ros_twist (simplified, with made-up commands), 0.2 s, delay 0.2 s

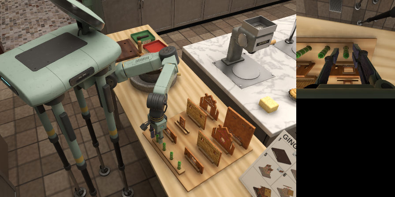R 164 -424 62, 0 0 -100, 27 96 0, 40. Base. Camera -392 -930 1045, 51 51 -69, 67 -74 -5

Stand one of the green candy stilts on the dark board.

twist: {linear: {x: 0.000, y: 0.000, z: 0.000}, angular: {x: 0.00, y: 0.00, z: 0.00}}
gripper: {position: 0.008}
cmd_vel: {linear: {x: 0.000, y: 0.000}, angular: {z: 0.00}}
